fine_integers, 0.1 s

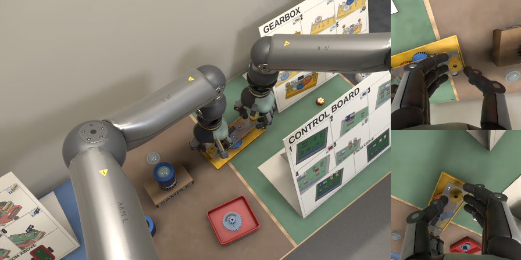R 609 -82 70, 0 1 -100, -53 -85 0, 28, tips 0 -24 145, 23 22 147, 0 22 147, -23 22 147. L 551 69 70, 0 0 -100, -7 100 0, 27, tips 0 23 145, 23 -22 146, 0 -22 147, -23 -21 147. Base. Camera 157 172 961, 45 -7 -89, -25 -97 -5
60901,-8182,6995,-30136,8688,7,2755,0,-2351,14513,2303,2177,14699,0,2174,14690,-2303,2225,14698,55100,6868,6970,1089,-31395,-40,2719,0,2326,14485,2303,-2167,14634,0,-2163,14656,-2303,-2136,14674,0,0,0

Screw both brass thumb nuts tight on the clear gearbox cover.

60822,-7945,7053,-30138,8709,2,2546,0,-2204,14512,2303,2001,14698,0,2022,14690,-2303,2020,14665,55088,6791,7056,1093,-31402,-37,1463,0,1714,14329,2303,-1803,14537,0,-1840,14559,-2303,-1706,14577,2,-10,-4
